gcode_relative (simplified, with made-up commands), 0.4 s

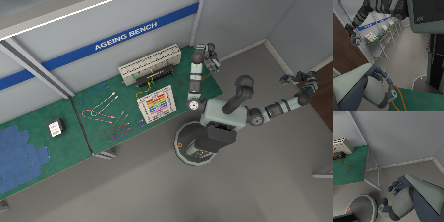R 447 -432 1146, -53 60 -60, 82 18 -54, 10, tips 14 23 91, 14 55 91, 6 37 62, -8 34 56. L 439 91 1111, -45 7 -89, 15 99 0, 0, tips 15 -30 91, 17 -40 91, 6 -38 53, -8 -36 47. Base. Camera -414 322 2523, 30 4 -95, 22 -97 2

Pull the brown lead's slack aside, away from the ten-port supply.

T1 G91 G1 X0.0 Y0.0 Z0.0 A0.0 B0.0 C0.0 S10.0
T2 G91 G1 X-2.9 Y-32.1 Z-2.7 A0.0 B0.0 C0.0 S0.4
